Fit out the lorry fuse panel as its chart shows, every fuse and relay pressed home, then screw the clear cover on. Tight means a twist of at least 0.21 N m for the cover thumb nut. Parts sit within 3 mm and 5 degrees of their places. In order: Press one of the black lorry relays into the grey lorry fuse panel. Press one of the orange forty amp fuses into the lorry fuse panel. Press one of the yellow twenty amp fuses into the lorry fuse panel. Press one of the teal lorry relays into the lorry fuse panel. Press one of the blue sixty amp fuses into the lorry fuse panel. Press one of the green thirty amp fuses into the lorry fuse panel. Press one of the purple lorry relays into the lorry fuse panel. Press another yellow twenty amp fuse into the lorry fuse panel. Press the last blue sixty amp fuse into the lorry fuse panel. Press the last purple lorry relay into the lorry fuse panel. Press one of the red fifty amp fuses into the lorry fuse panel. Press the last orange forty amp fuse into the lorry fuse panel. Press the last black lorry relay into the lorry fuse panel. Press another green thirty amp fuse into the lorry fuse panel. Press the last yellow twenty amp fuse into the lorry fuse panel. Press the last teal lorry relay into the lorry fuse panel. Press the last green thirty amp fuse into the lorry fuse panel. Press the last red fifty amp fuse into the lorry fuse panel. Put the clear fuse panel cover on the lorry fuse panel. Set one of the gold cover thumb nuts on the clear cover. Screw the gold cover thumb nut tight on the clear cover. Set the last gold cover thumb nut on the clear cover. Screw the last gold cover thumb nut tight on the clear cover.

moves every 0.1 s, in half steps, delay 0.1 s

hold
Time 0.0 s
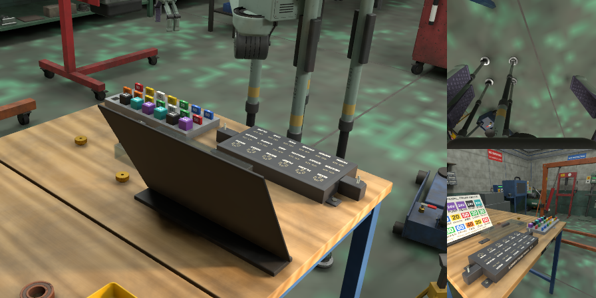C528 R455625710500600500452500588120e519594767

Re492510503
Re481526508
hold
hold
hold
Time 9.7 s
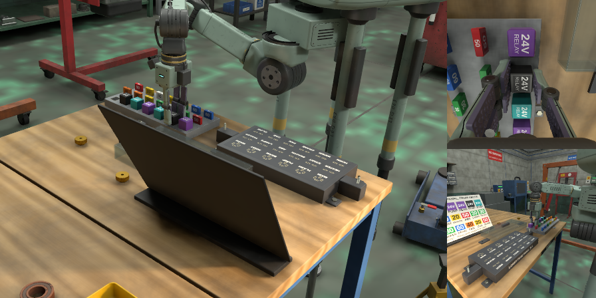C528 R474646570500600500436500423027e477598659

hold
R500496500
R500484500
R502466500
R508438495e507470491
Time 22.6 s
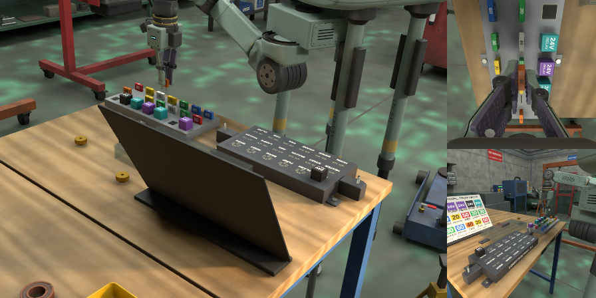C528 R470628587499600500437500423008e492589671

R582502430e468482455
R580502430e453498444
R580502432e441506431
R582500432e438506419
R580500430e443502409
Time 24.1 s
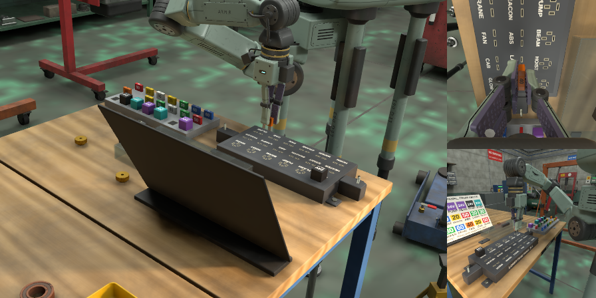C528 R535628534500600501437500423008e470586594

R582500430e544510385
R580502432
R576506435e554506409
R574512435e554520409
R558528448
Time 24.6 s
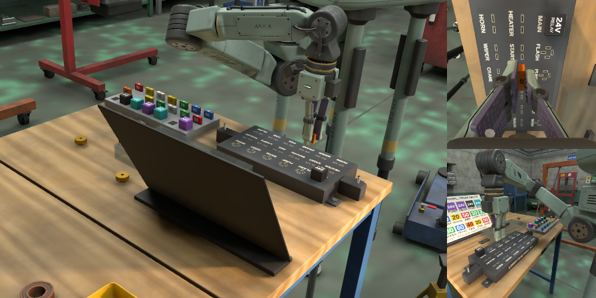C528 R560629515500600501437500423008e487589559

R537540466
R516538482
R503526494
R498514500
hold
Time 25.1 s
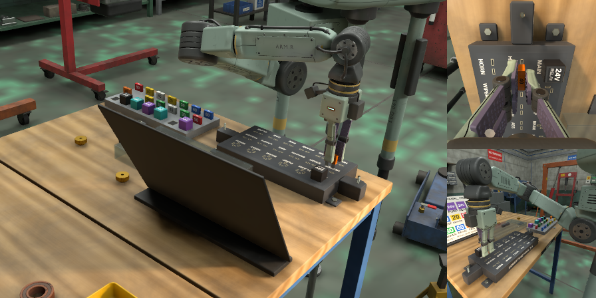C528 R567637508500600500437500423008e490592553

hold
hold
R500504498
R500510498
R500520500
R500528500
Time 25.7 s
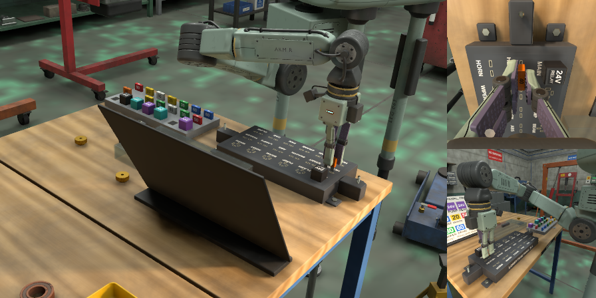C528 R567639508500600500437500423008e489594553

R500534500
R500540500
R500536500
hold
hold
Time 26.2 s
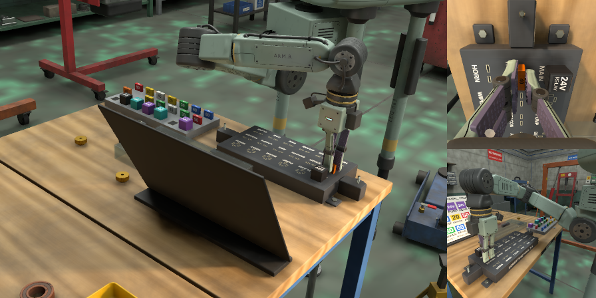C528 R567643508500600499436499423008e489595552

R500514500e496500504
R500500500e500494504
R500496500e502494502
hold
R500494500
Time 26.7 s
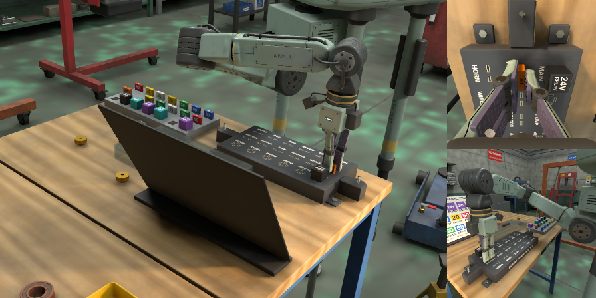C528 R567643508500600500437500423008e489594553

hold
R500494500500500500513
hold
hold
hold
R500500500
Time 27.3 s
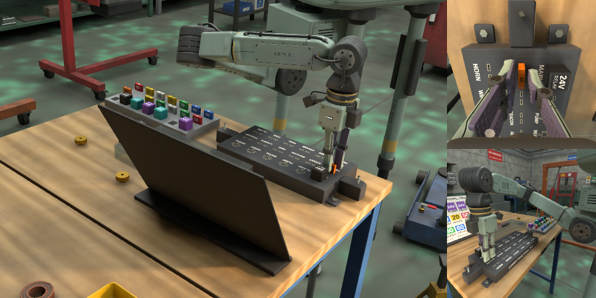C528 R567642508500600500437500423021e489594553

R500486500
R496472504
R476460524
R454456544
R435468562e448494567
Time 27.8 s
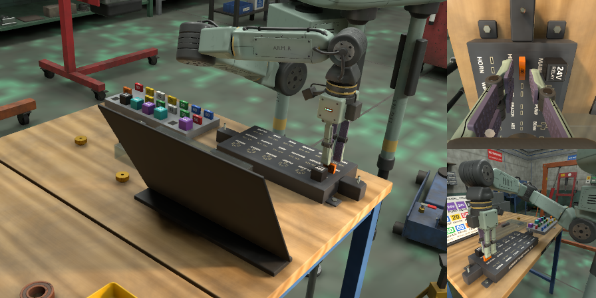C528 R563635512500600500437500423021e485592558

R428488571e441506578
R421498580e436518588
R423500577
R423500577e449526595
R421502580e457506618
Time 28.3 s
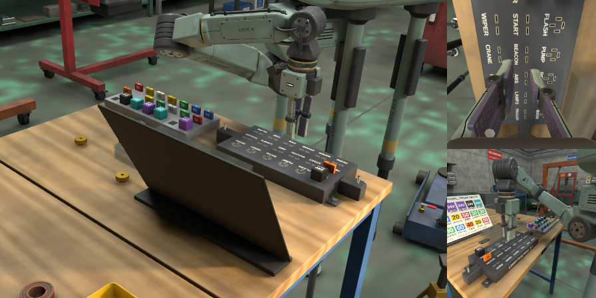C528 R543632531500600499437499423021e469597582

R421502580e466504628
R423500577e476502635
R419500578e489500646
R421500578e503502644
R423502579e518502649
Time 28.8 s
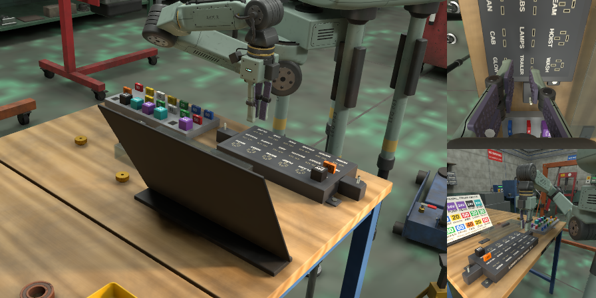C528 R522632552500600499437499423021e463598620

R423502577e534498650
R423500577e545502640
R421500580502500502500e559500637
R421500578e574490628
R421500578e577496613
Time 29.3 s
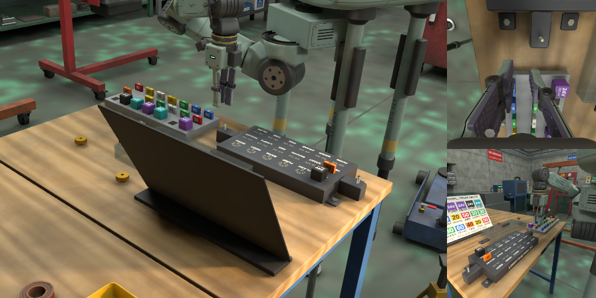C528 R501632573500600499437500423021e476598659

R421500578e579496597
R421500578e584490587
R423502577e581488569
R426508573e563500552
R435522562e546508538
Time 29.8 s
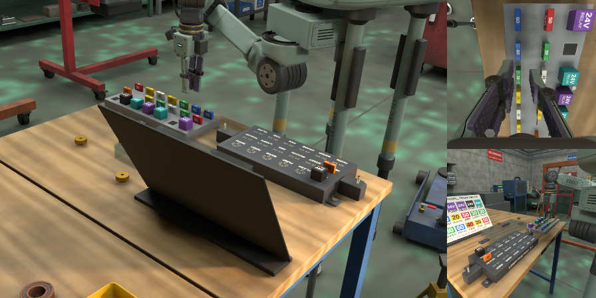C528 R479632594500600500437500423021e497598680

R452532547e541498526
R474530524e528494516
R491524507e509500505
R498516498
hold
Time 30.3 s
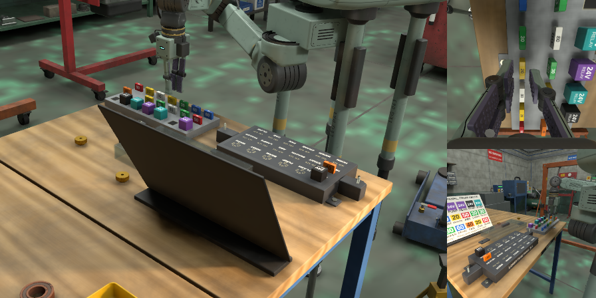C528 R471639602500600500437500423021e502598685

R500500500
hold
R500502500
R500516500
R500530500
R500532500
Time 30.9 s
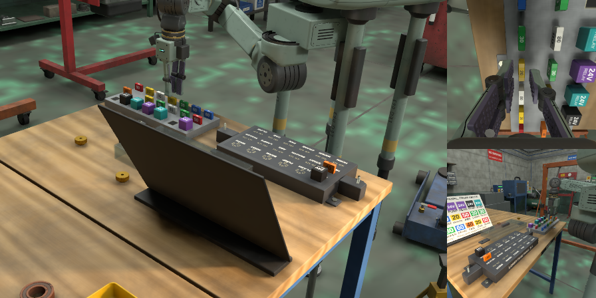C528 R471642602500600500437500423021e502600685

R498522500
R500510500
hold
hold
R500500500500500500479
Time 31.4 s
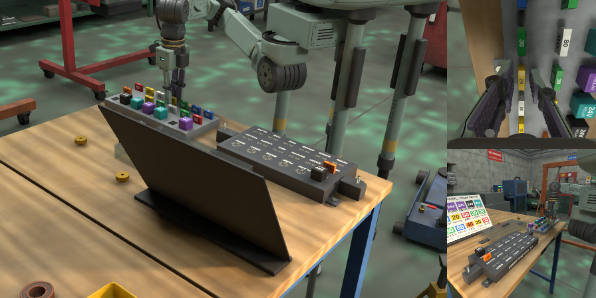C528 R471646602500600500437500423021e501602685

hold
hold
hold
hold
hold
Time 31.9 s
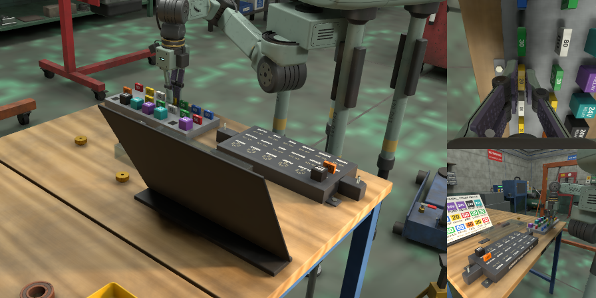C528 R471646602500600500437500423008e501602685

hold
hold
R500498500
R500486500e504488498
R502470500e506480495
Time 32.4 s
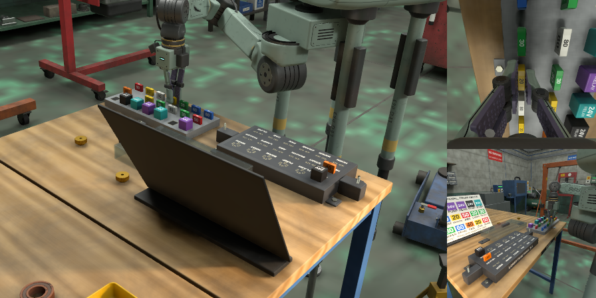C528 R471645602500600500437500423008e502601685

R509444493e503468490
R522428482e498460482
R545434462e493452472
R565454444
R576476433e462476459
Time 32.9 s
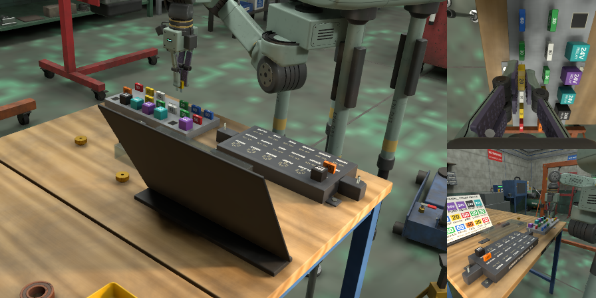C528 R480629594499600500437500423008e501590680

R580494432e452486454
R582500432e443490445
R584500432e446482437
R584502430e437486422
R584502430e423498403
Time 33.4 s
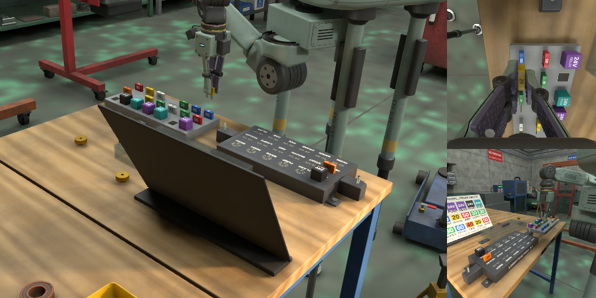C528 R502628577499600500437500423008e487585664

R584502430e419506383
R582502430e428506372
R582502430e439504361
R584500430e450506346
R584500430e465510341
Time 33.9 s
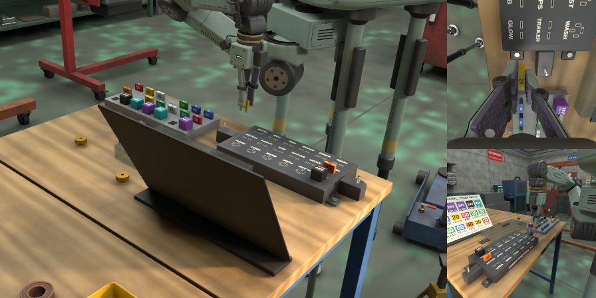C528 R522628560499600500437500423008e472585636

R582502430e483508343
R580502430e502504353
R582500432e519498362
R584500430e529504363
R582500430e536514366
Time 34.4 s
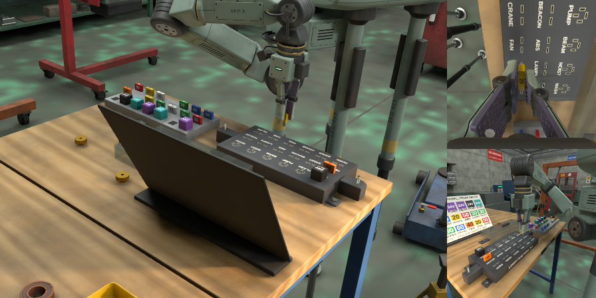C528 R544628542499600501437500423008e470586594

R582502430e547514375
R580502432498500498500e557500398
R580506432e559512402
R576512435e560516410
R559530448
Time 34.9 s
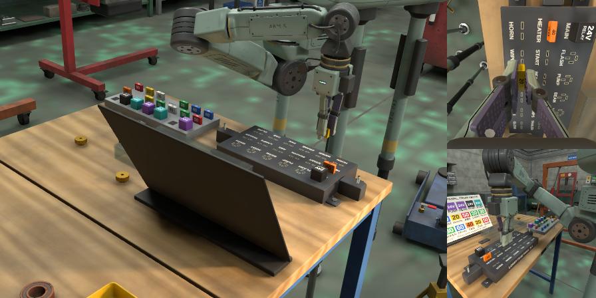C528 R569630522500600501437500423008e488588558

R539542464
R518538482
R505528493
hold
R498504500
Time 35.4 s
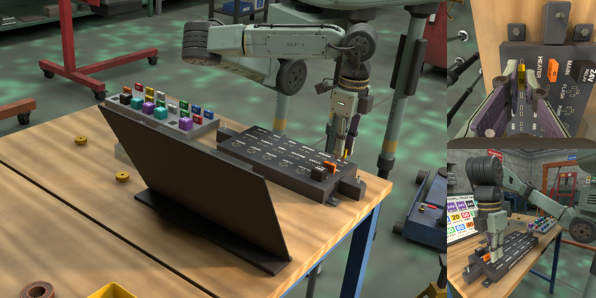C528 R574637517500600500437500423008e492591552

hold
hold
R502506500
R502512498
R500520498
R500528500
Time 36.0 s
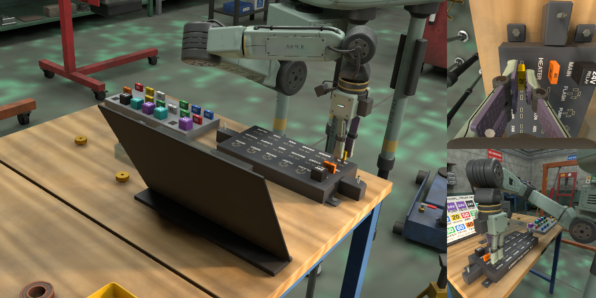C528 R574639517500600500437500423008e491593551

R500536500
R500542500e496512498
R500536500
hold
hold
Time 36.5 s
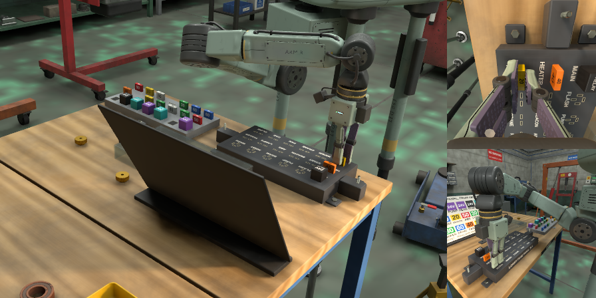C528 R574643517500600499437499423008e491593551

R500516500
R500500500
R500496500
hold
hold
R500496500500500500513
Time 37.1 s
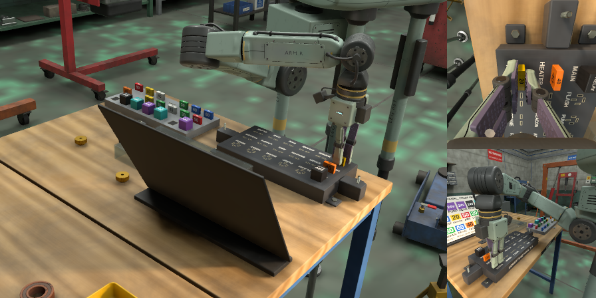C528 R574643517500600500437500423008e491594551

hold
hold
hold
hold
hold
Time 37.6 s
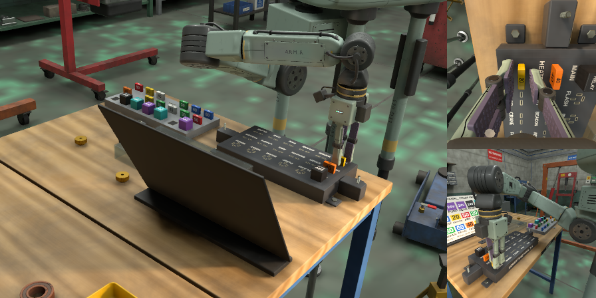C528 R574642517500600500437500423021e491593551

R500492500
R500478500
R485464509
R458454524
R431462538e449494559
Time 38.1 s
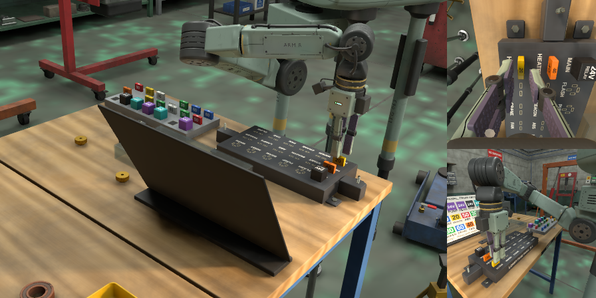C528 R570635519500600500437500423021e488592555

R414480548e437508574
R406494553502500502518e431522581
R402500553e433532584
R404502553e438532592
R401502555e446514615
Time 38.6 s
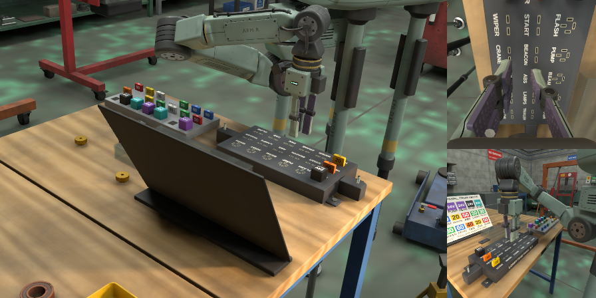C528 R545632533500600500437500423032e471597578

R399500558e456496637
R405500555e471494637
R403502555e483496640
R403500555e495496639
R403500555e504500634
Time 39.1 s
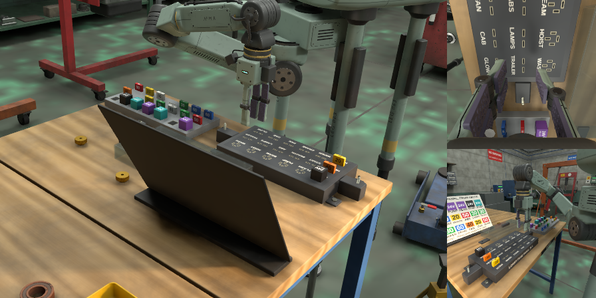C528 R518632548500600500437500423039e463597615

R404500553e515500623
R400502553e527496622
R402500553e532496609
R403500555e539492601
R404500553e538498585
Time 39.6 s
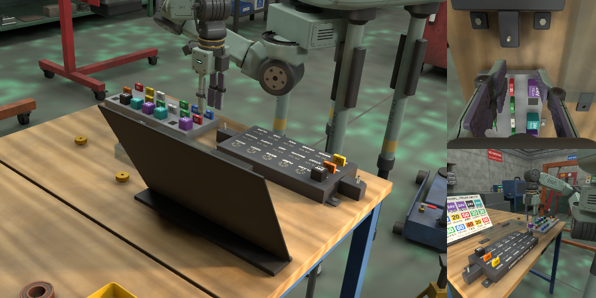C528 R492632562501600500437500423039e470597646

R404502553e539498573
R404502553e532506559
R410508550e529504548
R427520539e528496538
R450526525e518498524
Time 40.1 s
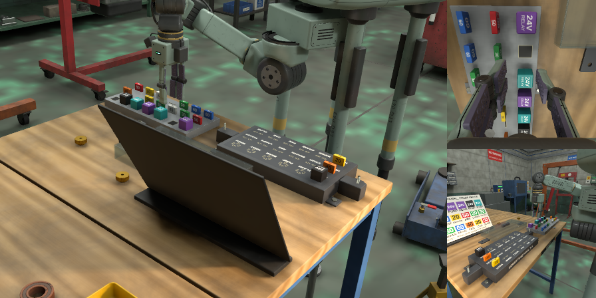C528 R468634576501600500437500423039e479598662

R477526510
R496518502
R500510500
hold
hold
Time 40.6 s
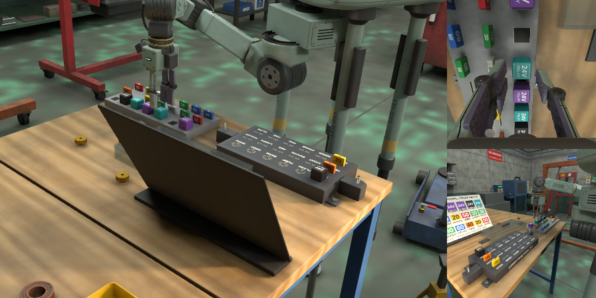C528 R465638577500600500437500423039e479599664

hold
R502520498
R502540498
R500538500
R500524500
R500510500e502500504
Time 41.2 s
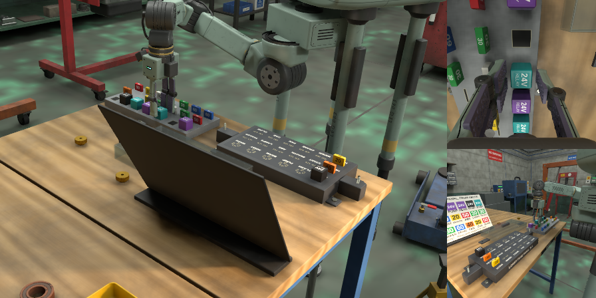C528 R465645577500600500437500423039e478603664

hold
R500500500
R500500500500500500461
hold
R500500500
